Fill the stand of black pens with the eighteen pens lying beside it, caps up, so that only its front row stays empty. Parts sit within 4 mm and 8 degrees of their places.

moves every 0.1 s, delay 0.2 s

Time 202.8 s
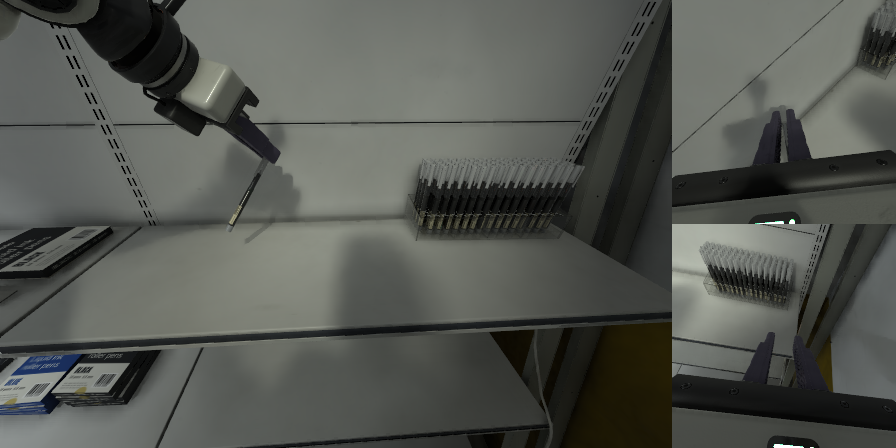C531 R617516293494567574600500509030e634535206 L475524354531563572582520447010e387509286 E513531

L573487494506508487500e533489519
L573493493504506484500e537492521
L571498492502503483500e541495522
L563502493500500483500e542498520
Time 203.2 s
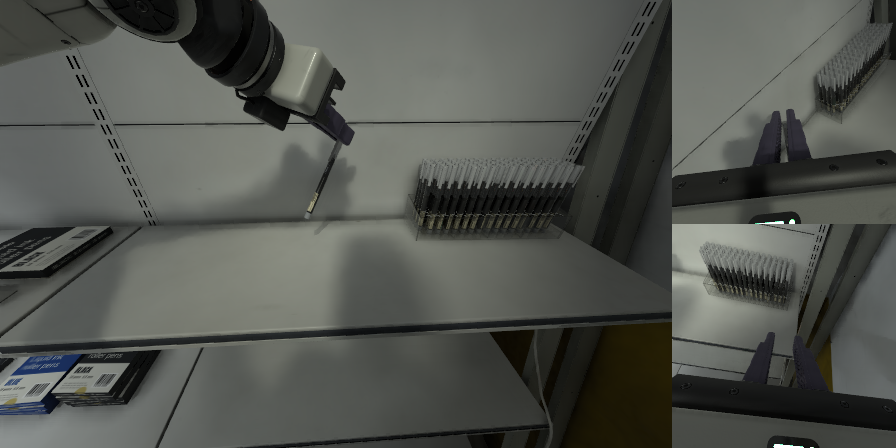C531 R617516293494567574600500509030e634535206 L507517351551547572576515437010e400502294 E513531

L553505495498498484500e539501517
L535507498498498488500
L519507501499498493500
L508504502499499497500
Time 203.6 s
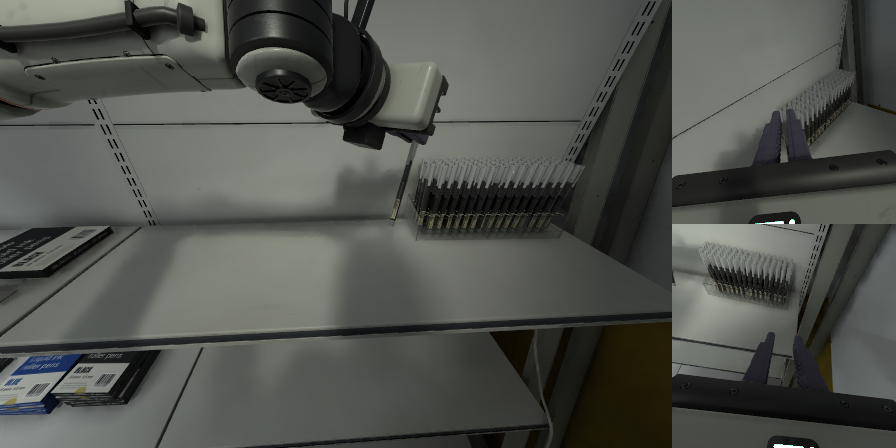C531 R617516293494567574600500509030e634535206 L534517348561533572577497436010e418500302 E513531

hold
hold
L499500501
hold
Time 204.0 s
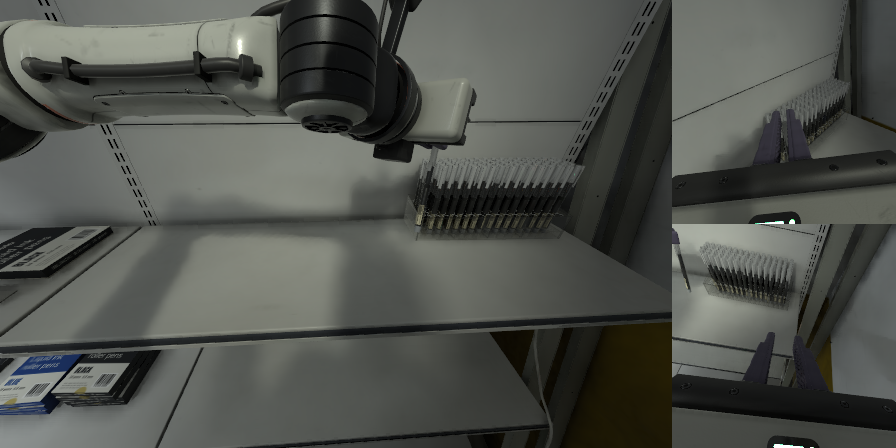C531 R617516293494567574600500509030e634535206 L540519348562530572577492437010e423502305 E513531

hold
hold
L499500501
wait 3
L498497500505499494500
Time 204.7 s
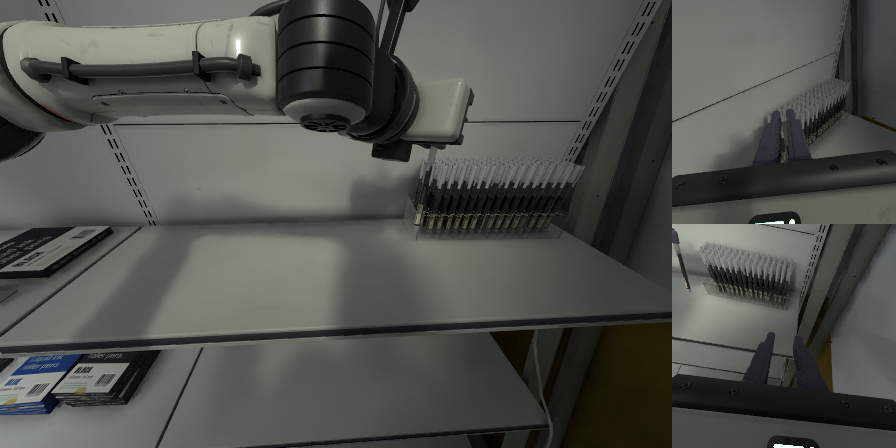C531 R617516293494567574600500509030e634535206 L539519348562530572577492437010e423502304 E513531

L496494500511498488500
L494494500513498486500
L494494499512498486500
L494496498512499487500
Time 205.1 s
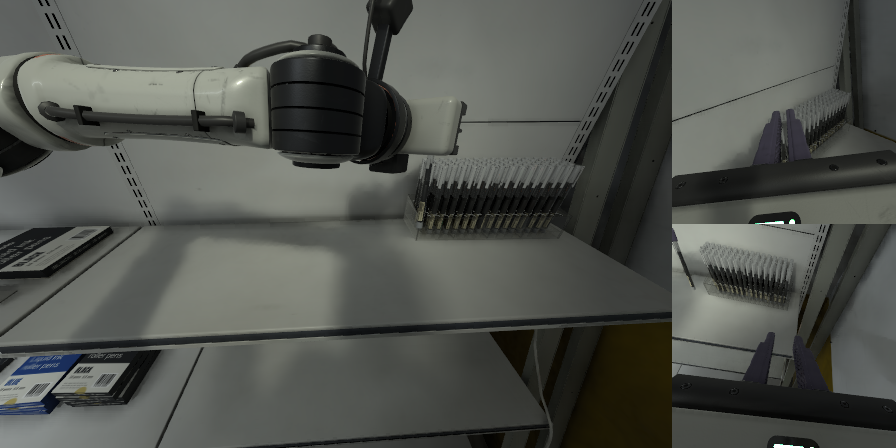C531 R617516293494567574600500509030e634535206 L538517348563516576578489438010e421505306 E513531

L494498499512499487500e501523510
L494499499512498486500e505525511
L496500500512498487500e507525511
L499503508508499492500e505519507
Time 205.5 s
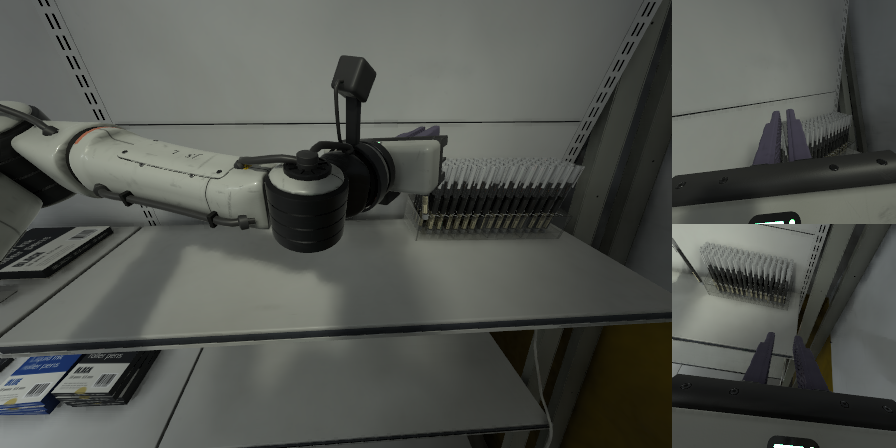C531 R617516293494567574600500509030e634535206 L535516348562489578576485437010e420515311 E513531

L501504515e501511503
L502505511e499504501
L500505504e499504501
L499503500e499504501
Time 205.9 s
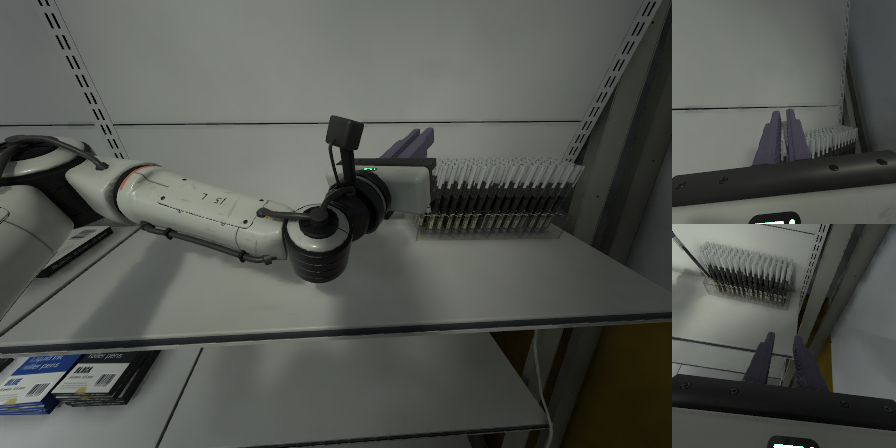C531 R617516293494567574600500509030e634535206 L535517352559476577576483437010e422523314 E513531

L498502499e498501500
L500501500499500503500e498494498
L504500502498500506500e499489497
L513500505496500511500e506479495
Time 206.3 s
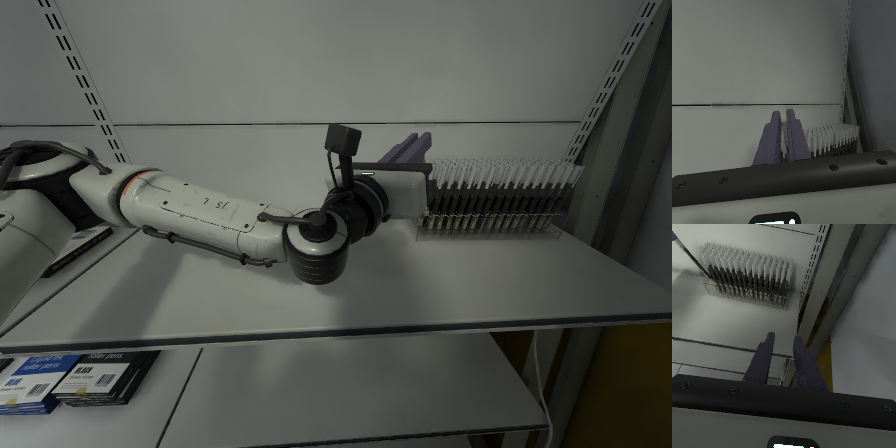C531 R617516293494567574600500509030e634535206 L535519352559477577576483437010e422525314 E513531

L520502506495500515500
L521505505495500516500
L517509503496500514500
L509513502498500508500
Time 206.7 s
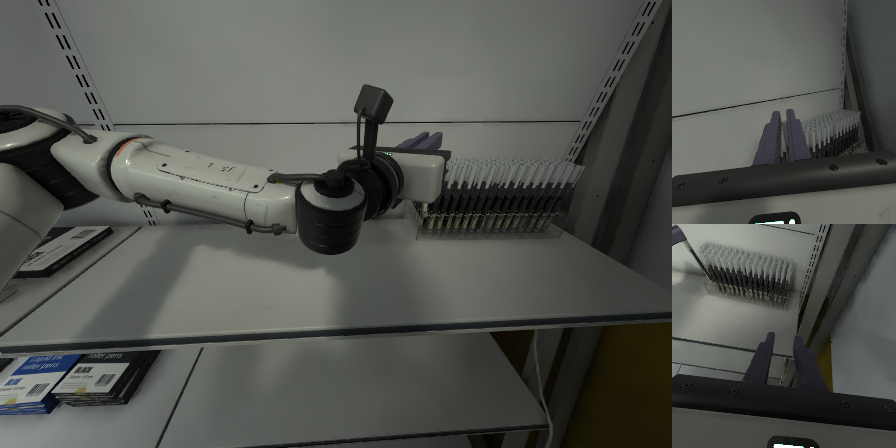C531 R617516293494567574600500509030e634535206 L541519354562492578578493437010e424517312 E513531

L503515500
L500518500e503506503
L500517500e502507503
L500511499
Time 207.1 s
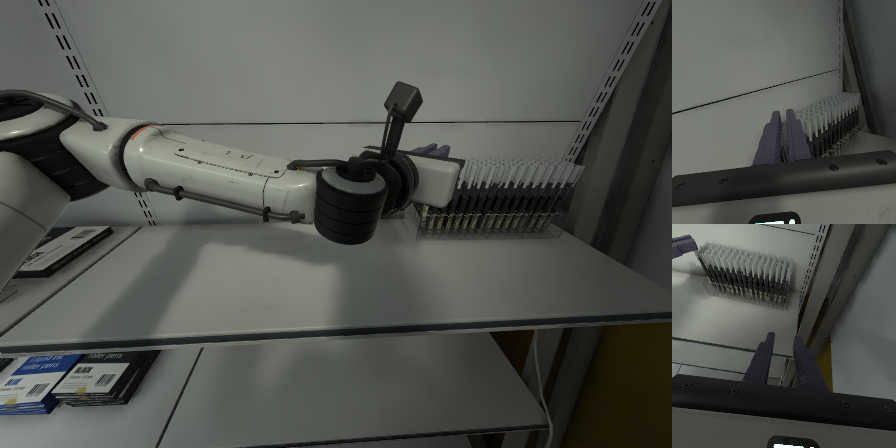C531 R617516293494567574600500509030e634535206 L544525355562500578578500438010e428514312 E513531

L500504500
hold
hold
hold
hold
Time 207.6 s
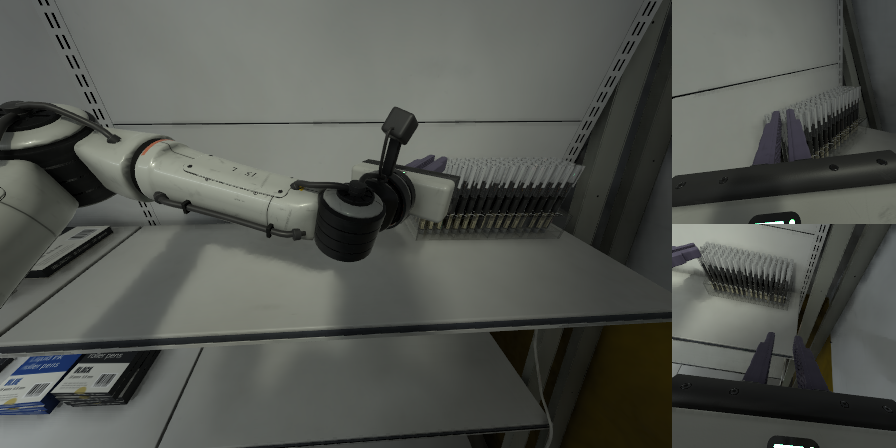C531 R617516293494567574600500509030e634535206 L544529355563500578578500437010e429516313 E513531

L500499499
hold
hold
L501499499500500500510
L500499499500500500507
L500500500
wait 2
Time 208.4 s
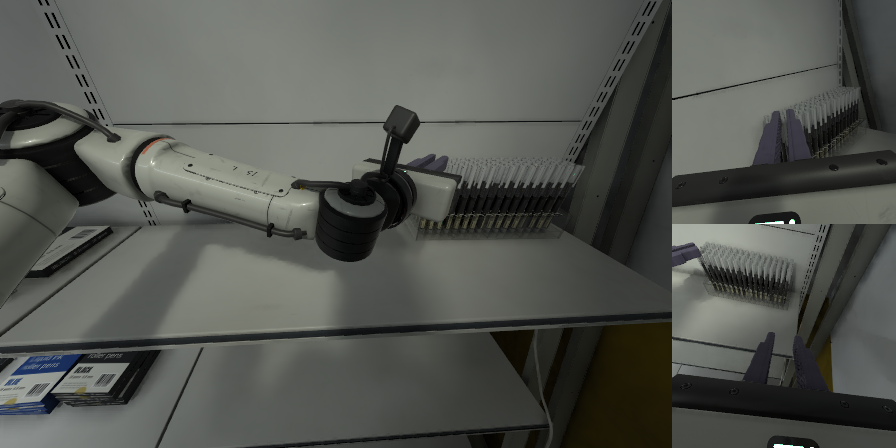C531 R617516293494567574600500509030e634535206 L545528354562500578578500438010e429515312 E513531

hold
hold
hold
L494498492
L487497485498499499500
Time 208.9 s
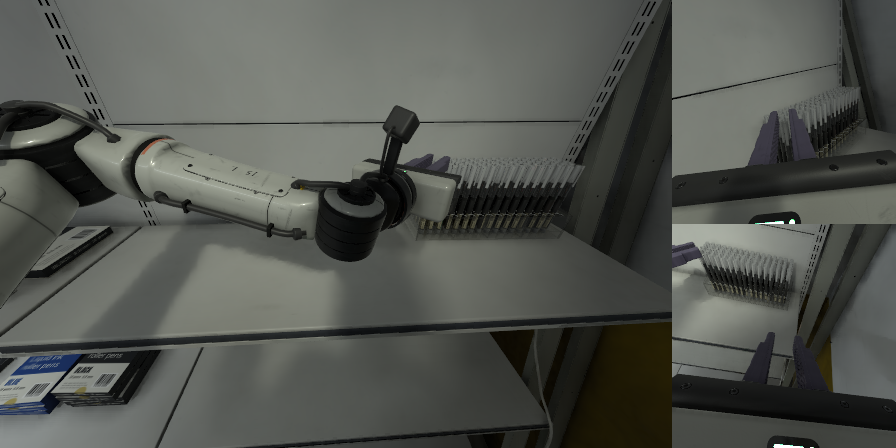C531 R617516293494567574600500509030e634535206 L545529354563500578578500437017e429516313 E513531

L484498486487492496500e500488496
L481501492475486493523e509483494
L474504495468486496500
L464505498466490502500
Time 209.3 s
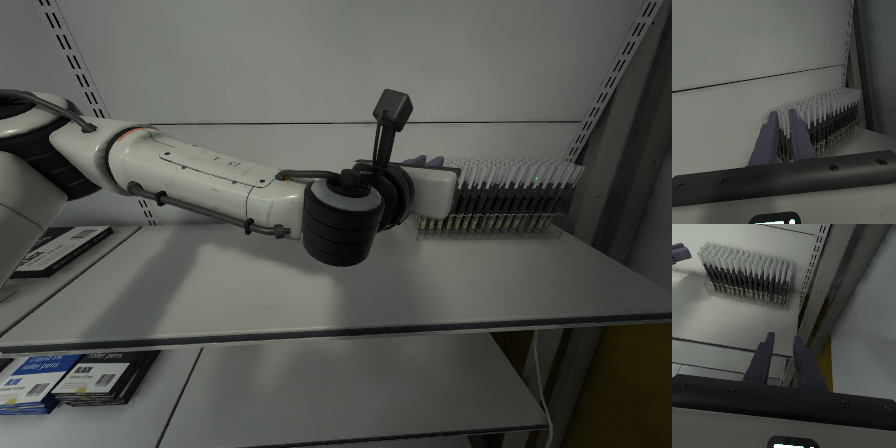C531 R617516293494567574600500509030e634535206 L539528350557508582582488444017e428514311 E513531

L453502501471498511500
L449501501479507519500
L454500500488512523500
L463500499494512523500
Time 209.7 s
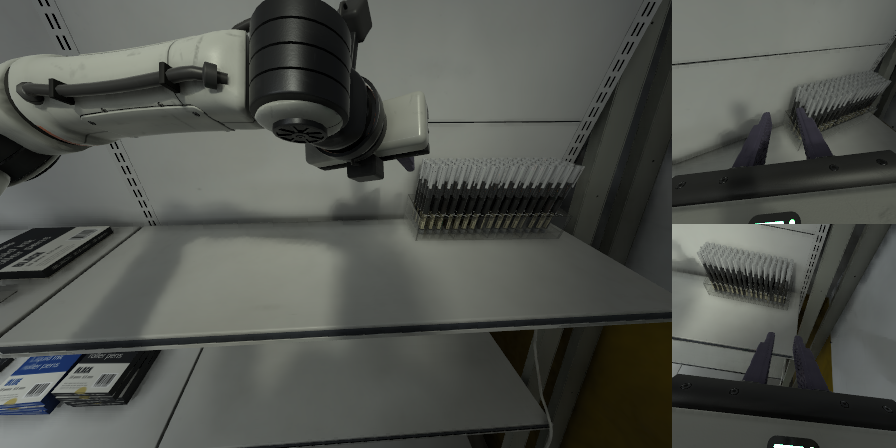C531 R617516293494567574600500509030e634535206 L522529349545548575589476462040e420508307 E513531

L475500499498509517500e490494492
L485500499500505511500
L492501499500502506500
L498501500
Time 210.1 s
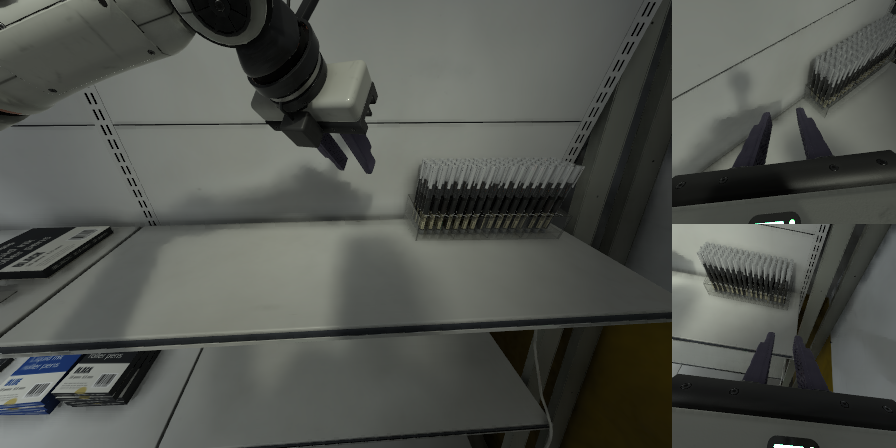C531 R617516293494567574600500509030e634535206 L507529349540566564586497449040e409507302 E513531

L500500501500500500500
hold
hold
hold
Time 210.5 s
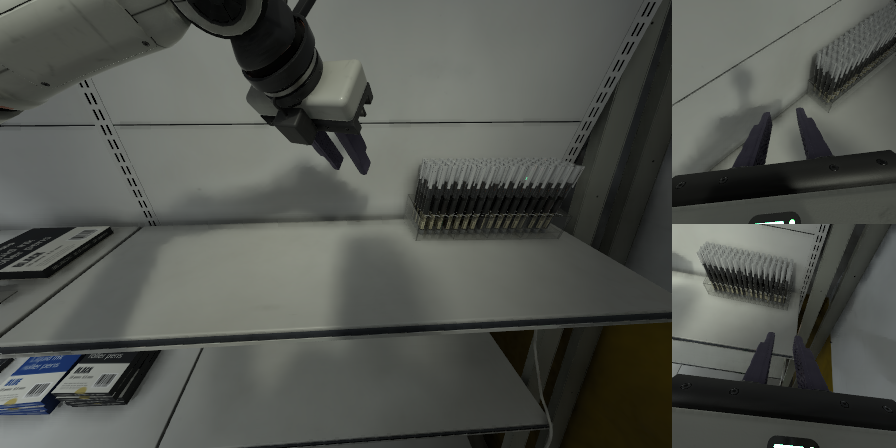C531 R617516293494567574600500509030e634535206 L506529349538567563585500448040e409506302 E513531

hold
hold
hold
hold
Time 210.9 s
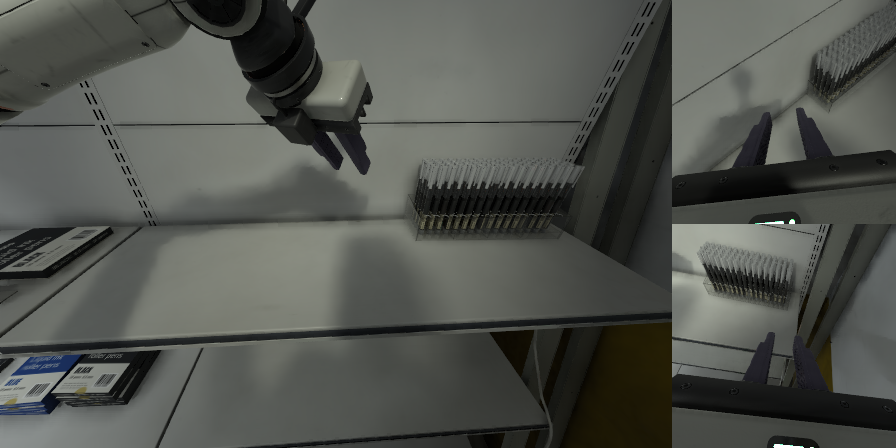C531 R617516293494567574600500509030e634535206 L506529349538567563586500448040e408506302 E513531

hold
hold
hold
hold
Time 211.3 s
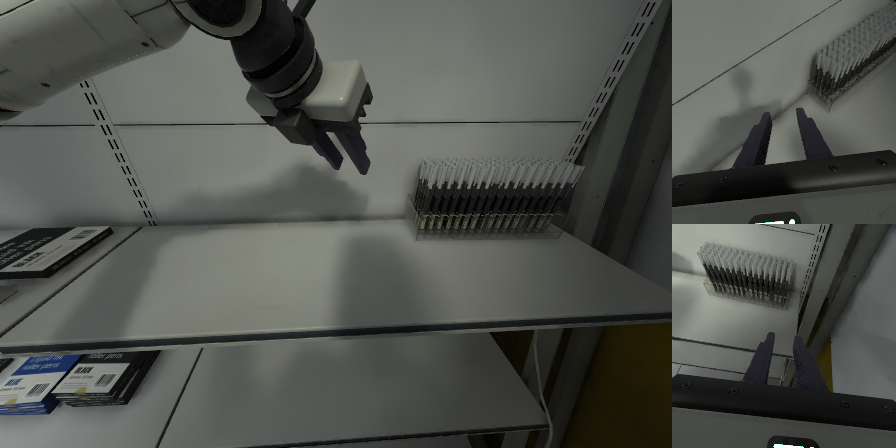C531 R617516293494567574600500509030e634535206 L506529349538567563586500448040e409506302 E513531

done
